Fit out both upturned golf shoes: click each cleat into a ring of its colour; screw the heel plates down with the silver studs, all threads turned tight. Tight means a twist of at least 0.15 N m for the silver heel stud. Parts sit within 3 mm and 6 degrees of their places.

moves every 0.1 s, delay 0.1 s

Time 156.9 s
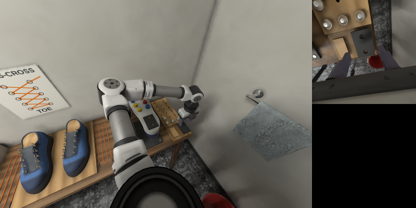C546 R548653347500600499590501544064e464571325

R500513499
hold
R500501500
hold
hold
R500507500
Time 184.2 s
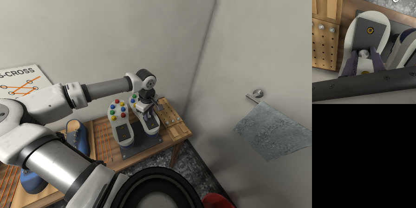C546 R493625338501600499441500419030e425555280

hold
R500500500500503500500
R500500500500521500500
R500500500500541500500
R500500500500552500500
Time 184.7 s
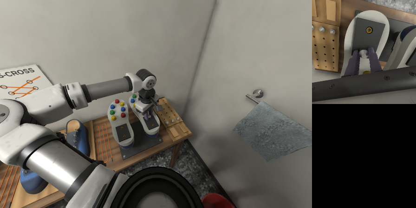C546 R494625338501600499437500422022e425556281

R500500500500553500500
R499500500500553500500e497517503
R499500500500553500500
R499500500500553500500
R499500500500553500500
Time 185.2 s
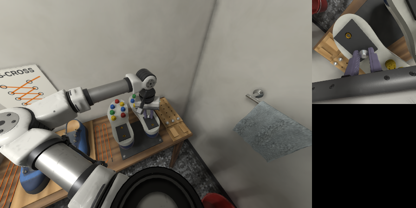C546 R494624338500600499401500514022e423564282

R499501500500553500500
R499501500500553500500
R499501500500553499500
R499501500500554499500e498516501
R498501500500554500500
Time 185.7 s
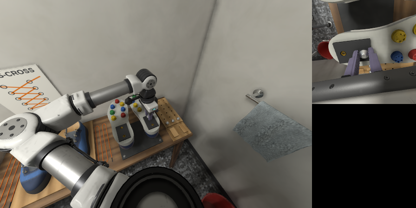C546 R494625338500600499456501590022e423570283

R498501500500553500500
R498501500500553500500
R498501501500553500500
R498501501500553500500
R499501501501553500500
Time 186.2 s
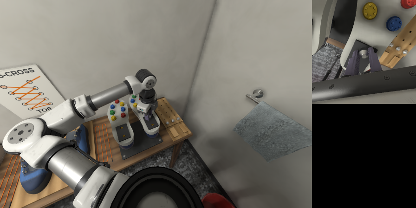C546 R494625338501600499551501586022e422577284

R499501501501553500500e500501500
R499501501501553500500e500492498
R499501501501553500500
R499501501501553500500
R499501501500553500500
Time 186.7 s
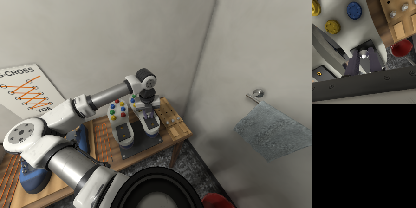C546 R494624338500600499600500507022e422577285

R499501501500550500510
R499501501500532500509
hold
hold
R500500500501496500500
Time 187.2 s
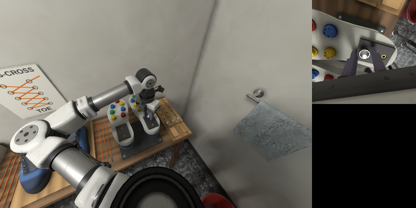C546 R493624338500600499582499443032e423580285

R500500500501478500500
R500500500500459500500
R501500500500449500500
R501500500500447500500
R500500500500447500500
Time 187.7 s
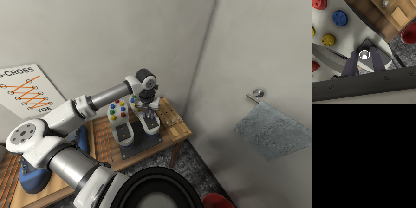C546 R493624338500600499599500489031e422577285

R500500500500447500500
R500500500500447500500
R500499500500446500500
R499499500500446500500
R499500500500447500500
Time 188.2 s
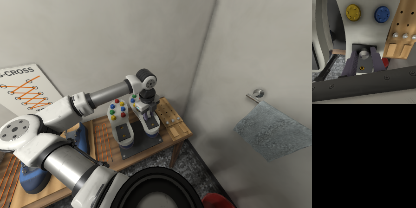C546 R494624338500600499564501576031e423571284

R500500500500447500500e500492498
R500500500500447500500
R500500500500447500500
R500500500500447500500
R500500500500447500500
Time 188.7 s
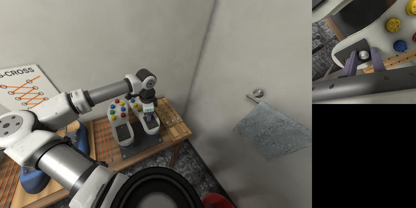C546 R493625338500600499482501598031e423566282

R500500500500447500500
R500500500501447500500
R500500500500447500500
R500500500500446500500
R501500501500446500500
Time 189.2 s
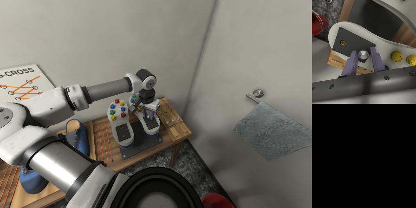C546 R493625338500600499405501532031e425558281

R500500500500447500500e500499500
R500500500500447500500e498504500
R500500500500447500500e500500500
R500500500500451500500e499505501
R500500500500469500500
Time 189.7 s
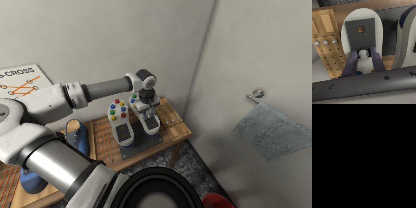C546 R493625338500600499415500447031e426555280

R500500500500488500500
hold
hold
R500500500500500500482
hold
hold
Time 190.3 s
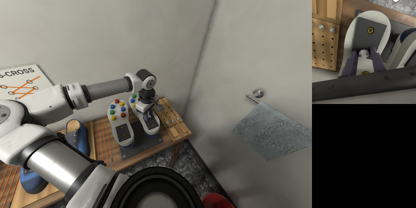C546 R493625338500600500441500419031e425556281

hold
hold
hold
R500500500500504500500
R500500500500522500500
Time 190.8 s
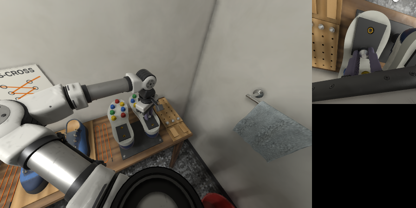C546 R493625338500600500441500419022e425556281

R500500500500541500500e496516503
R500500500500551500500
R500500500500553500500
R500500500500553500500
R499500499500553500500
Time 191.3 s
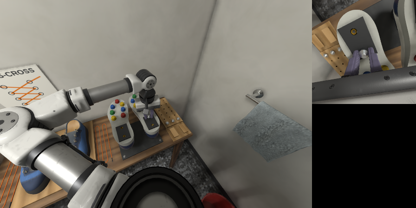C546 R494625338500600499403500476022e424563282

R499500499500553500500
R499500499500553500500
R499500499500553500500e498516502
R499500500500554500500
R499500500500554500500
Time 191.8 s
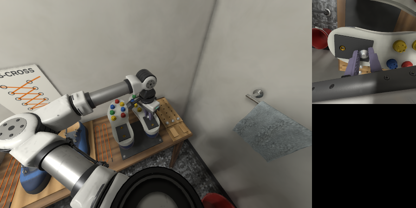C546 R494625338500600499425501566022e423570283

R498500500500553500500
R498500500500553500500
R498500500500553500500
R498500500500553500500
R498500500500553500500e500514502
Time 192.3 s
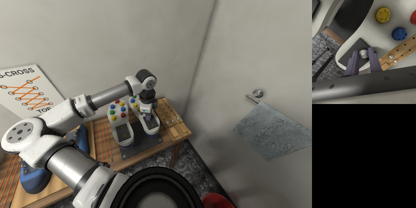C546 R494625338500600499523501597022e422575284

R498500501500553500500
R498500501500553500500e500506501
R498500501500553500500e500489498
R498500501501553500500
R499500501501553500500
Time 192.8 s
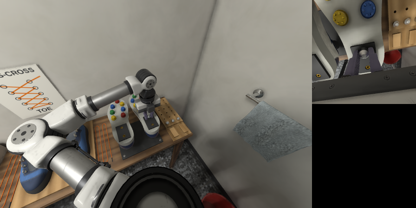C546 R494624338500600499594500535022e422578285

R499500501501554500500
R499500500500554500500
R499500500500550500510
R499500500500533500508
hold
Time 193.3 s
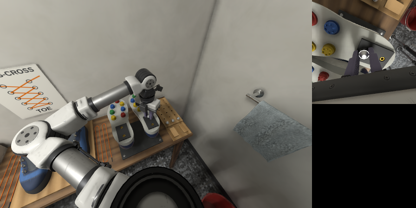C546 R494624338501600499585499448022e422581285

hold
hold
hold
hold
hold
R502492501500498500500
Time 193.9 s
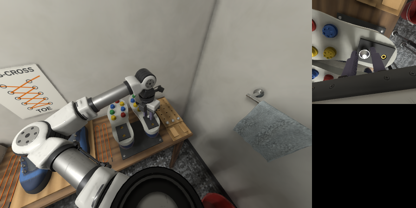C546 R493624338500600499582499443030e422581285

R505483504500492500500
R515480510500474500500e511474516
R527482516500455500503e518456522
R535488521500445500500e525458529
R539495523500443500500e528471532
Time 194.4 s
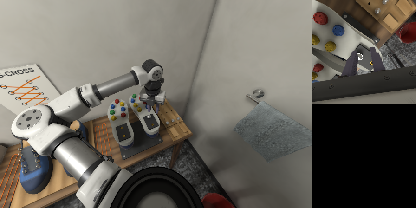C546 R502617343500600499599500486030e427571291

R539506524500443499500e530483533
R537517522500443500500
R530529517500443500500
R521538512500443500500
R512544508501443500500
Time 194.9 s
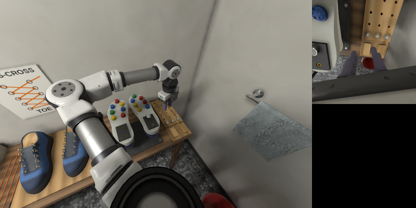C546 R520625354500600499562501579033e442561307

R506547504501443500500
R503548501500444500500
R501547500500447500500
R500542500500462500500
R499536500501479500500
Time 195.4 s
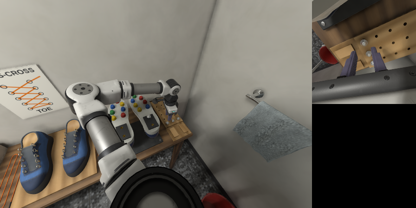C546 R523650356500600499468501595033e446567313

R499526500501491500500
R500517500
R501508499
R500502500
hold
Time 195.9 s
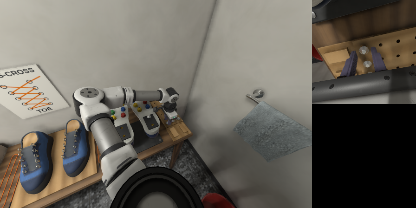C546 R523660355500600499456501590033e447573315

hold
R500506500
R500513500
R500513500
R500508500
R501504500
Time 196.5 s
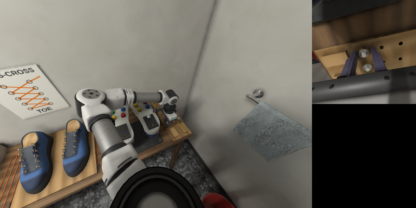C546 R522664356500600499457500590033e448575316

hold
hold
R499500500500500499467
hold
hold
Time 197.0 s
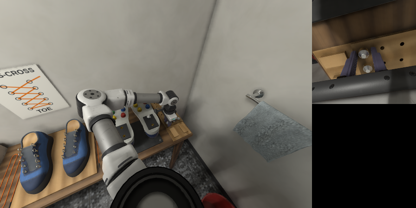C546 R522665356500600500457501590033e447576316

hold
hold
hold
hold
hold
R500492500
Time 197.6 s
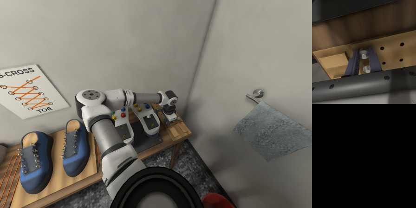C546 R522665356501600499457501590021e447576316

R500484500
R500474500
R500468500
R500463500
R500461500
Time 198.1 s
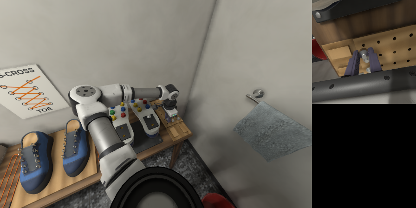C546 R522653356501600500457501590021e446570314

R500460500499497500500
R500460499499490500500
R498460498500473500500
R496461495500456500500
R493463491499448500500e492485486
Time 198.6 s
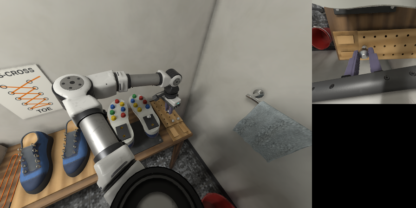C546 R522632355501600500434501575021e446558310

R489466486499447500500e485500485
R483473480499446500500e481500480
R479479475499446500500e479497475
R477487472499446500500e477498471
R475495470499446500500e478497468
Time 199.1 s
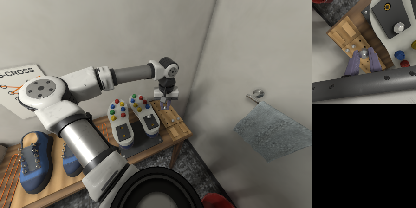C546 R515617347501600500400501496021e438554300

R474500470499446500500e477503467
R475502470499446501500e479499465
R478506473499446501500e483501469
R482508478499446500500e487503474
R489509486499446500500e492497481
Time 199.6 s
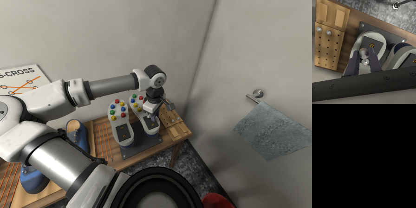C546 R501618330501600500457500410021e426554282

R494509493499449500500e501487489
R498506498500468501500e503489496
R499502500500488501500
R500500500500498500500
hold
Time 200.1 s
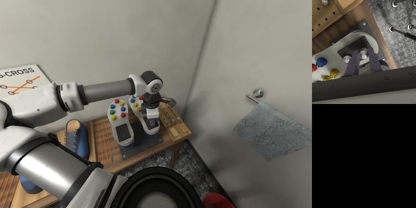C546 R499620327500600499514499401021e425551277

hold
R500504500
R500508500
R500508500
R500506500
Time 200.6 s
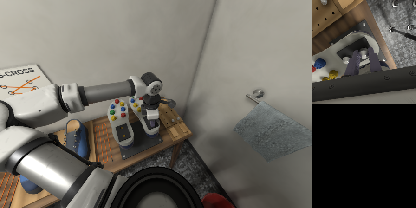C546 R499622327500600499514499401021e425552277

R500505500
R500504500
R500503500
hold
hold
R500501500500522500500
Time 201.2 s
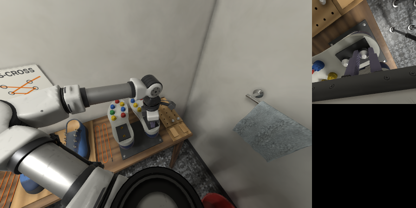C546 R499624327500600499514499401021e425552277

R499501500500544500500
R499502500500553500500
R500501500500554500500e495522505
R500501500500555500500
R500501500500555500500
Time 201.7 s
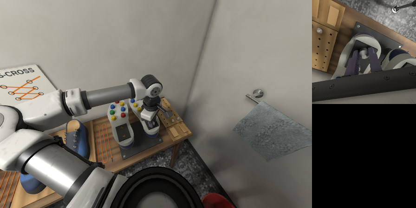C546 R499624327500600499448499415021e423559279

R500501500500555500500
R500501500500555499500
R499501500500555499500
R500501500500555500500
R500501500500555500500e497519503
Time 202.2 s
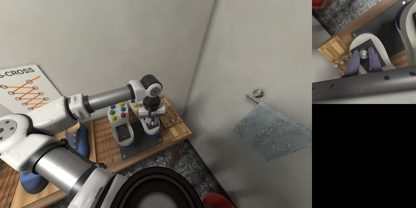C546 R499624327500600499400500498021e422568281

R500501500500555499500
R500501500500555500500
R500501500500555499500
R500501500500555499500
R500501500500555500500
